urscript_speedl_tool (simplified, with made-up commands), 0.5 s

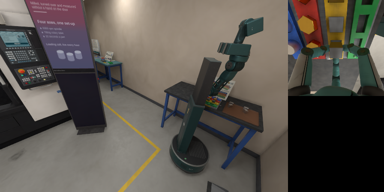R 837 700 1320, 0 100 0, -96 0 -27, 29, tips 0 -25 151, 22 13 152, -16 9 150. Base. Camera 775, 2 50 87, 100 -4 0

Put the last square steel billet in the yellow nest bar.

speedl(in_tool([0.000, 0.001, 0.014, 0.04, 0.04, -0.01]), a=5)
rq_move(230)
set_thumb([0.002, 0.003, -0.002])
set_index([0.000, 0.000, 0.000])
set_middle([-0.002, 0.000, 0.000])
set_base([0.000, 0.000, 0.000])
